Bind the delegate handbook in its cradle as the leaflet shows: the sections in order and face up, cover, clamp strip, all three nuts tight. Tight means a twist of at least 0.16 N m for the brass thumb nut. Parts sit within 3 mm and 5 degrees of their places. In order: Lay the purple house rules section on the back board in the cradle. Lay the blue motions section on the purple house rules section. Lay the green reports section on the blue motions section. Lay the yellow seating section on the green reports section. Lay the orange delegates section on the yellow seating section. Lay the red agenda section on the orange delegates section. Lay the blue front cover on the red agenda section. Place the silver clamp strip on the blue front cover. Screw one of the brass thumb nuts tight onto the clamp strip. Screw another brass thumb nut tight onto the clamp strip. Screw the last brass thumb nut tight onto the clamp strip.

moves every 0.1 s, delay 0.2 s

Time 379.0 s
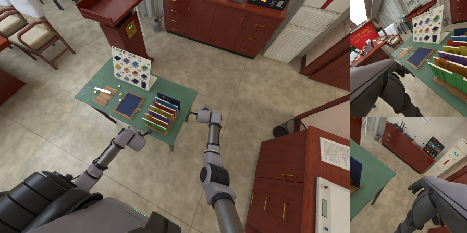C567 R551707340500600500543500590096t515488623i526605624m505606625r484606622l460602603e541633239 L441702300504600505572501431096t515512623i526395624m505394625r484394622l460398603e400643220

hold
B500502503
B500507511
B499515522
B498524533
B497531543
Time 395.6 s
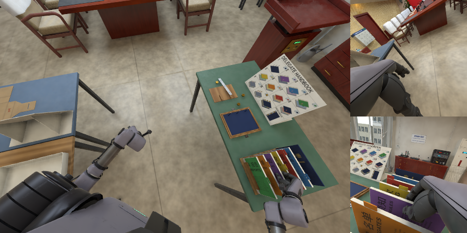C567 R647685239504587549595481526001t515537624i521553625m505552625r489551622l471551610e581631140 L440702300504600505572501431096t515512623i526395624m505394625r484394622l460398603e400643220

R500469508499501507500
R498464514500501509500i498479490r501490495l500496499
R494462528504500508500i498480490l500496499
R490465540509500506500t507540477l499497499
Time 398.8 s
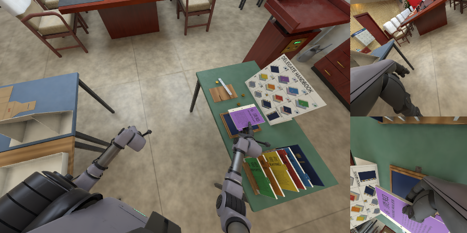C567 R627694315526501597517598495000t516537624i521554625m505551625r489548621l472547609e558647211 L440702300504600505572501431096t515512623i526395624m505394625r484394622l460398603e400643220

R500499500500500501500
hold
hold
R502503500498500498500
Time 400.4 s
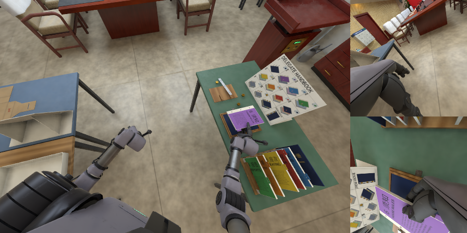C567 R628699315527507596523596486000t516537624i521554625m505551625r489548621l472547609e558646214 L441702300504600505572501431096t515512623i526395624m505394625r484394622l460398603e400643220

R498501502
R497501500
R497501499
R499503500
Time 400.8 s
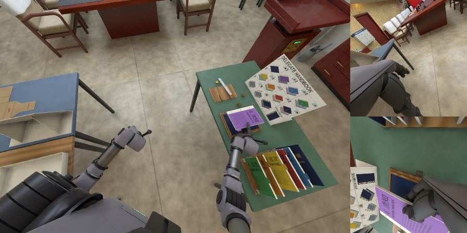C567 R628699316527507596523596486000t515537624i521554625m505551625r489548621l472548609e558645215 L441702300504600505572501431096t515512623i526395624m505394625r484394622l460398603e400643220

R501505501
R502503501
hold
hold
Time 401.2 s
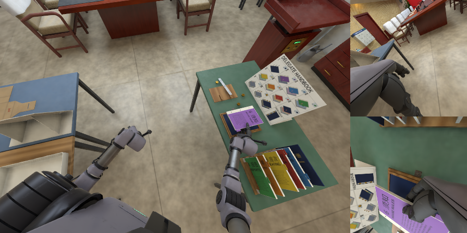C567 R627701316527507596523596486000t515537624i521554625m505551625r489548621l472548609e558645216 L441702300504600505572501431096t515512623i526395624m505394625r484394622l460398603e400643220

hold
R500505501497500499500
R500511501495500499500t503530486i499483492m500493497r500495497
R500513502494499500500t501511496i500494498m500498499r500498499
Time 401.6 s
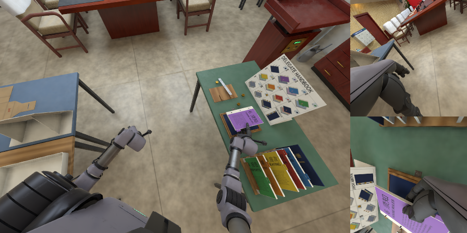C567 R628701316527507596523596486001t515537624i521554625m505552625r489548621l472548609e559645216 L441702300504600505572501431096t515512623i526395624m505394625r484394622l460398603e400643220

R500511501495499503500t500499500i500501500m500501500r500501500
R501506501496498508500l500501500
R501502500497497512500i500501500m500501500r500501500l500502500
R501500500498496515500t500500499i500501500m500501500r500501500
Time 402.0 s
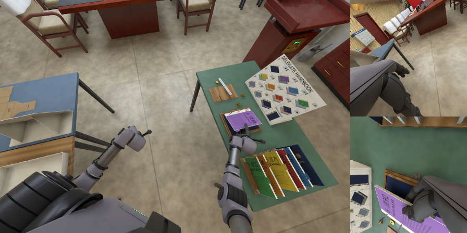C567 R628706316526515596523595479003t516535624i521555625m505552625r489549621l472548609e560643219 L441702300504600505572501431096t515512623i526395624m505394625r484394622l460398603e400643220

R501499500497496516500t500498500i500503500m500503500r500503500l499504500
R500500500494497514500t500495500i501506500m500509500r499506500l499505500
R500500500491498511500t499496500r499512500l498510500
R500502500485499508500t499499500r499510499l497512500
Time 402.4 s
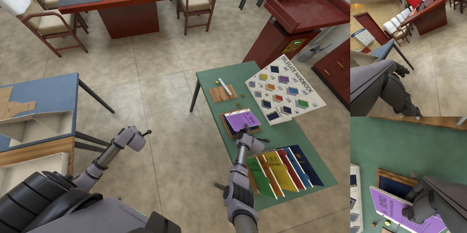C567 R628706316518522596505597476007t516533624i521557625m505554625r489553622l471551609e566641220 L441702300504600505572501431096t515512623i526395624m505394625r484394622l460398603e400643220

R500505498479500505500r500505500l498510500
R499505495478500503500m500504501r500499500l499506499
R498504491482500502500t500501501m500505501r500499500l500501500
R495501482486500502500r500499500
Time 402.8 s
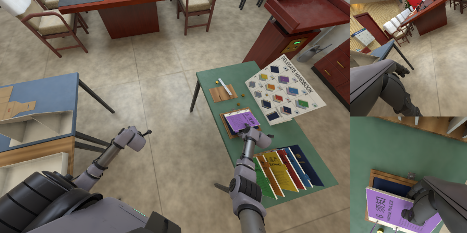C567 R628708316513543589494590458015t515531624i522562625m505559625r488563621l468565609e570634229 L441702300504600505572501431096t515512623i526395624m505394625r484394622l460398603e400643220

R493497475490499501500t500501500l500499500
R496489473492496498500l501497500
R502477478494493495500
R511461485495488490500m500499500l501497500
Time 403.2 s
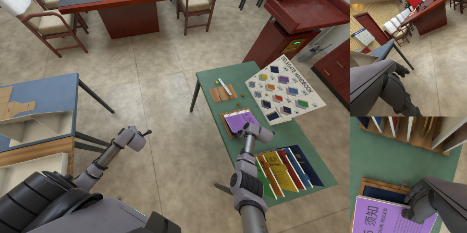C567 R626709309511561578492579439016t515532625i522562625m505563625r488562622l468566609e569634230 L441702300504600505572501431096t515512623i526395624m505394625r484394622l460398603e400643220

R517449486496483487500m500498500
R519442486496480485500
R521440486495479484500
R523443483495478482500m500499500
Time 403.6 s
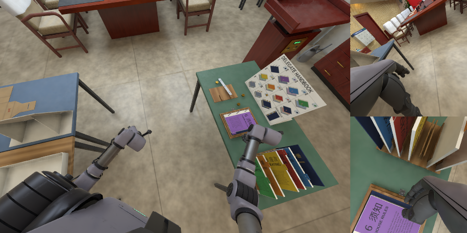C567 R629695301507567574511573433015t515532624i522562625m505563626r488562622l469563609e568640221 L441702300504600505572501431096t515512623i526395624m505394625r484394622l460398603e400643220

R525447480495477482500t500499500i500501500m500501500r500501500l500501500
R526458476495477482500
R528467474495476481500t500499500
R529480471495476481500
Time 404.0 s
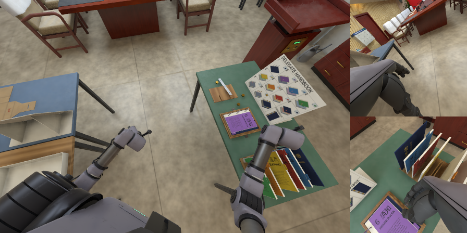C567 R638672293501571570548561437015t515532624i522562625m505562626r488562622l469563609e572641215 L441702300504600505572501431096t515512623i526395624m505394625r484394622l460398603e400643220

R530490468494476481500
R530497466494476481500
R531500465495476481500
R531501464495476481500
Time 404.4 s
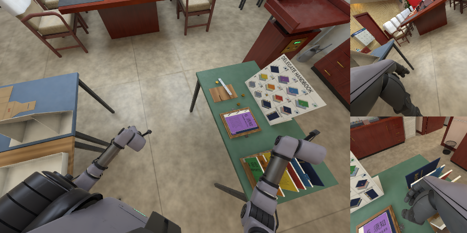C567 R649663281498577564580539455017t515531624i522563625m505563626r488563622l468564609e580642201 L441702300504600505572501431096t515512623i526395624m505394625r484394622l460398603e400643220

R530501465495477482500
R531501465495476482500
R530502466495477482500
R528502467495479483500
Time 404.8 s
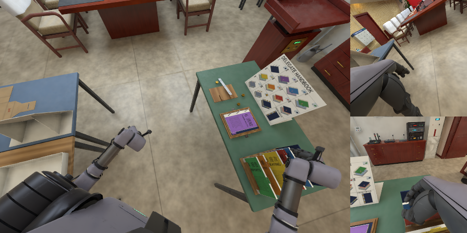C567 R662663266499583556598512485017t515531624i522563625m505563626r488563622l468564609e590638177 L441702300504600505572501431096t515512623i526395624m505394625r484394622l460398603e400643220

R524504470496482485500
R520512475497486489500
R515521478498490492500
R509525484499495496500
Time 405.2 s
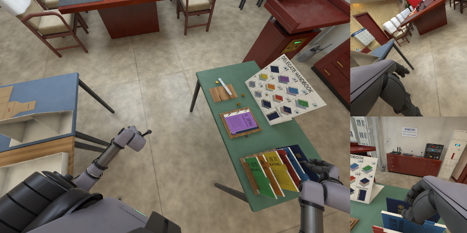C567 R674664253503587550598488515017t515531624i522563625m505563626r488563622l468564609e599626159 L441702300504600505572500431096t515512623i526395624m505394625r484394622l460398603e400643220

R504522490500498498500
R501513496
hold
hold
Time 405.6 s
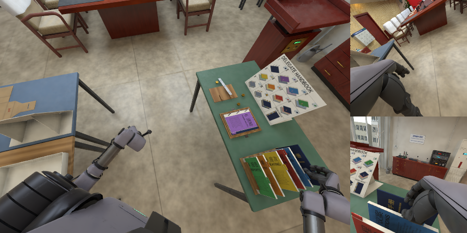C567 R678673246504587548595481525017t515531624i522563625m505563626r488563622l468564609e598626156 L441702300504600505572501431096t515512623i526395624m505394625r484394622l460398603e400643220

R500507500
R499514501
R498520501
R499522501500501501500
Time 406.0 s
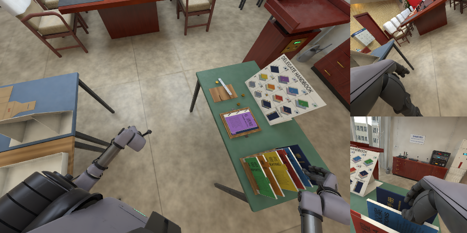C567 R678675245505587548595481525017t515531624i522563625m505563626r488563622l468564609e597627156 L441702300504600505572501431096t515512623i526395624m505394625r484394622l460398603e400643220

R499521501
R500518501
R501514500500500501500t500503500i500497500m500498501r500497500l501497500
Rt500505500i500495500m500496501r500495500l501496500
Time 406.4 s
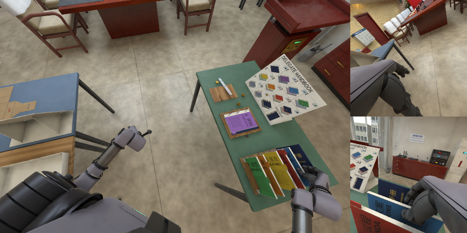C567 R678683246505587549595480524015t515531624i522563625m505560625r488562622l468564609e594632160 L440702300504600505572501431096t515512623i526395624m505394625r484394622l460398603e400643220

Ri500495500m500495500r500495500l501496500
Rt500504500i499495500m500495500r500495500l501496500
Rt500499500i499495500m500495500r500495500l501496500
Ri499494500m500500499r500495500l501496500
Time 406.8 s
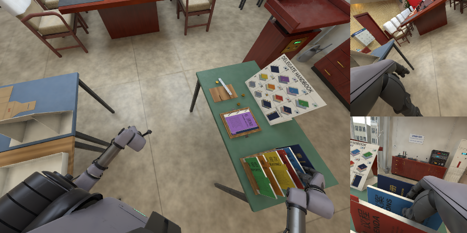C567 R678686246506587549595480524007t515535624i521559625m505556625r488558622l469560609e592634162 L440702300504600505572501431096t515512623i526395624m505394625r484394622l460398603e400643220

Rt501503499i500498499m500499499r500495500l501495500
Rt502520493i499492496m500496498r500495500l501493500
Rt505535484i499485492m500490496
Rt506543476i498479489m500487493r501492496
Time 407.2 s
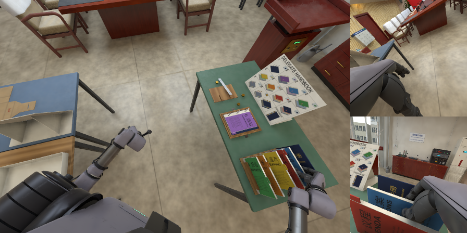C567 R678686246505587549595481524006t515533625i521554626m505553625r489552622l470555609e593633162 L441702300504600505572501431096t515512623i526395624m505394625r484394622l460398603e400643220

Rr501491495l500496499
hold
Rt507540477l500496499
R501494501500501501500l500496499
R501485502499501504500l500496499
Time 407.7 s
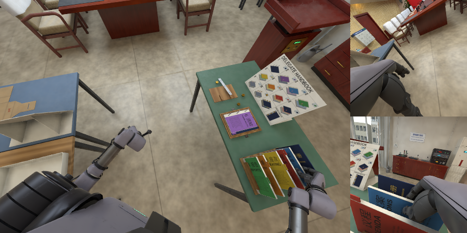C567 R678686246504587549595481525001t514537624i521553625m505552625r489551622l471551610e593633162 L440702300504600505572501431096t515512623i526395624m505394625r484394622l460398603e400643220

R500474507499501506500
R499464512500500508500
R495460523503500509500
R492462537508500507500
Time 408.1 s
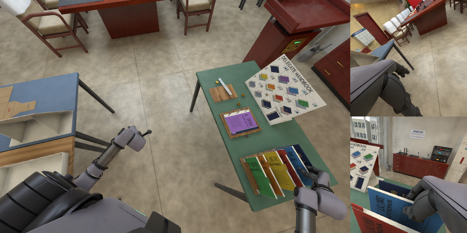C567 R677679248500588548596487525001t514537624i521553625m505552625r489551622l471551610e595630161 L441702300504600505572501431096t515512623i526395624m505394625r484394622l460398603e400643220

R488467548511500505500r500495497
R486471553513500505500
R486471554514501505500
R486471554515502505500
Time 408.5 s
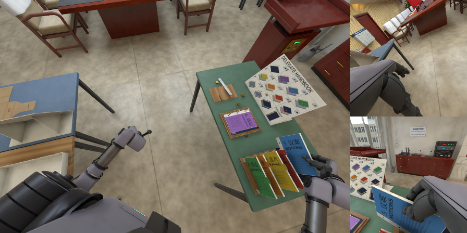C567 R673664264491581558597493524000t515537624i521553625m505551624r489549621l472548609e599628166 L440702300504600505572501431096t515512623i526395624m505394625r484394622l460398603e400643220

R483478550515504507500
R479491542514508512500
R476503535513512518500
R474511529512515522500
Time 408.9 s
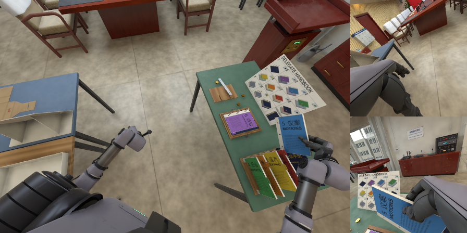C567 R666654286487567573598498519000t515537624i521553625m505551624r489549621l472548609e595634182 L441702300504600505572501431096t515512623i526395624m505394625r484394622l460398603e400643220

R473515526512517523500r500496498
R472517524512517523500
R472519524512517524500
R473521522511517524500
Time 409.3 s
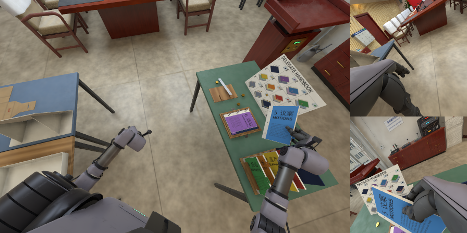C567 R656657298487549586596527499000t515537624i521553625m505551624r489549621l472548609e585640194 L441702300504600505572501431096t515512623i526395624m505394625r484394622l460398603e400643220

R474524520511517524500
R474528518512517524500
R474532515512517524500
R474535513512516524500
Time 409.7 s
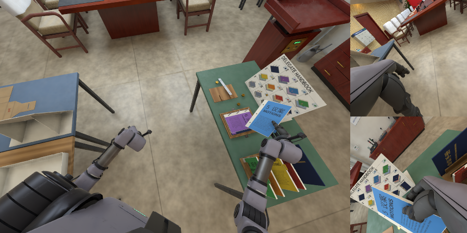C567 R645666307496531595579559485000t515537624i521553625m505551624r489549621l472548609e574645203 L441702300504600505572501431096t515512623i526395624m505394625r484394622l460398603e400643220

R475538511511516523500
R477540509511516522500
R479538507510515521500
R481533505509513519500
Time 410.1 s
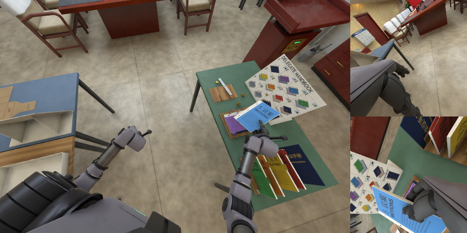C567 R635680313511516598551584481000t515537624i521553625m505551624r489549621l472548609e564647208 L441702300504600505572501431096t515512623i526395624m505394625r484394622l460398603e400643220

R486524504507510514500
R490517503505507509500
R495510502502503505500
R498504501501501503500
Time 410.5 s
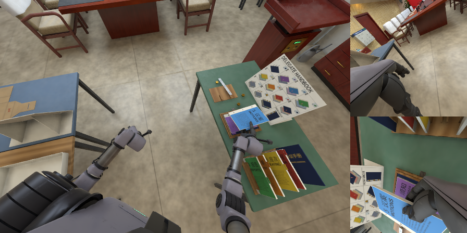C567 R628693315525508596526595485001t515537624i521553625m505551624r489549621l472548609e558647212 L440702300504600505572501431096t515512623i526395624m505394625r484394622l460398603e400643220

hold
hold
hold
R499502501501500501500
R498504502502500502500
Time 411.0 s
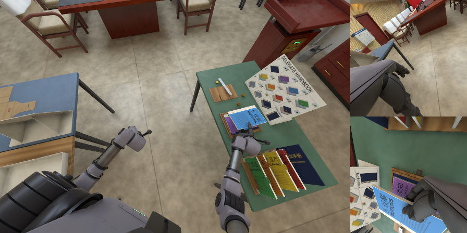C567 R627695315527508596522596486001t515537624i521553625m505551624r489549621l472548609e557647213 L441702300504600505572501431096t515512623i526395624m505394625r484394622l460398603e400643220

R497505503503501502500
R497505503503501502500
R498506502
R499505502t505541476i498480490m500488493r500497499
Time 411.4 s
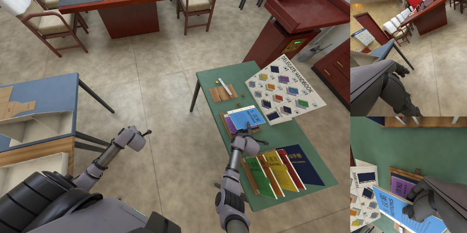C567 R626696316528506596520597488001t515537624i521553625m505551624r489549621l472548609e557646214 L441702300504600505572501431096t515512623i526395624m505394625r484394622l460398603e400643220

R499503500
R499502499
R500502498
R502501499
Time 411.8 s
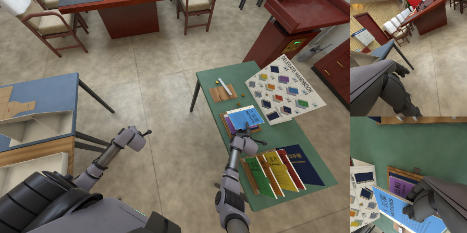C567 R626698316528505596519598489001t514537624i521553625m505551624r489550621l472548609e557646214 L441702300504600505572501431096t515512623i526395624m505394625r484394622l460398603e400643220

R503501500
R503501501
R501501502
R498501502
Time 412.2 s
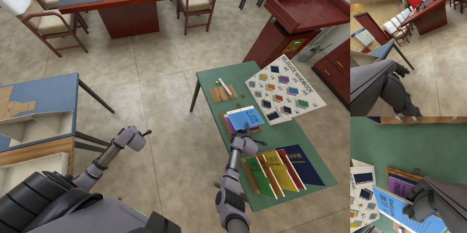C567 R626699316528505596519598489001t514537624i521553625m505551624r489550621l472548609e558646214 L441702300504600505572501431096t515512623i526395624m505394625r484394622l460398603e400643220

R497501500
R497501499
R499503499
R502504500
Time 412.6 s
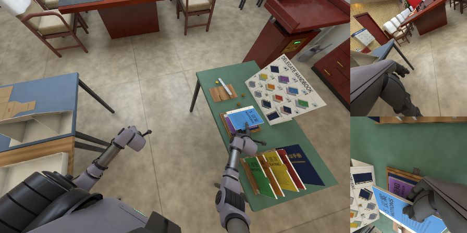C567 R626700316528505596519598489001t514537624i521553625m505552624r489550621l472548609e558646215 L441702300504600505572501431096t515512623i526395624m505394625r484394622l460398603e400643220

R502503501
R501501500
hold
hold
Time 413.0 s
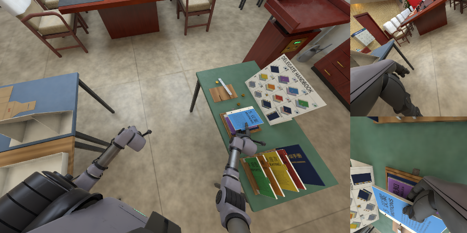C567 R626701316528505596519598489001t514537624i521553625m505552624r489550621l472548609e558646215 L441702300504600505572501431096t515512623i526395624m505394625r484394622l460398603e400643220

R500506501498500500500
R501512501496499500500t504532485i499485493m500490495
R501513502495499501500t501512496i500495498m500497498r500499500
R502509501495498504500t500499500i500501500m500501500r500501500
R501505500495497509500l500501500
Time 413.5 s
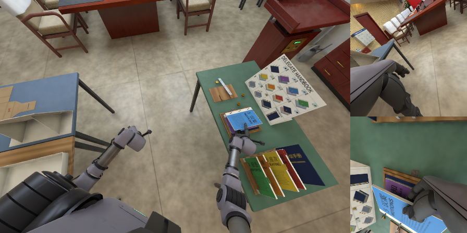C567 R626704316527509596519597486001t514537624i521553625m505552624r489550621l472548609e559645217 L440702300504600505572501431096t515512623i526395624m505394625r484394622l460398603e400643220

R500503500495496513500i500501500m500502500r500502500l500502500
R500502500495495515500t500501499i500501500m500502500
R500501500494495515500t500499499i500503500m500504500r500503500l499504500
R500501500489497511500t500496499i501506500m500510500r499507500l498511501
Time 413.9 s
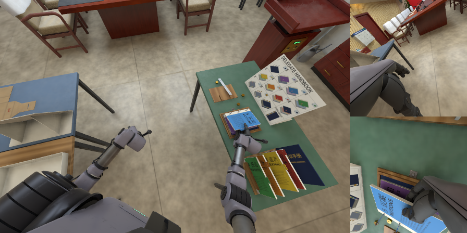C567 R627706316521519596507598479005t514534624i521555625m505552624r489552621l472549609e562643219 L441702300504600505572501431096t515512623i526395624m505394625r484394622l460398603e400643220

R500502500483499507500t501497500m500511501r499509500l497514501
R499503500480500505500t501499500m500511501l498509500
R498505498479500504500t500501501m500510502l499504499
R496504489481500503500m500510503l500502499
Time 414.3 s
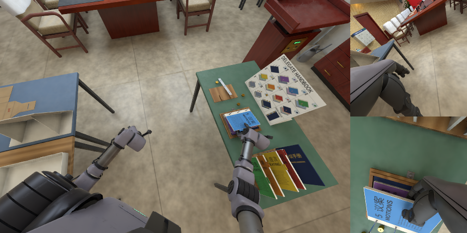C567 R627707316513539591494592462014t515530624i522560625m505558623r488560622l469562610e568638225 L441702300504600505572501431096t515512623i526395624m505394625r484394622l460398603e400643220

R493503479484500502500m500510503
R492499471488499500500t500501500i500501500m500509503
R492491470491497498500m500504502l500499500
R495475475493491494500
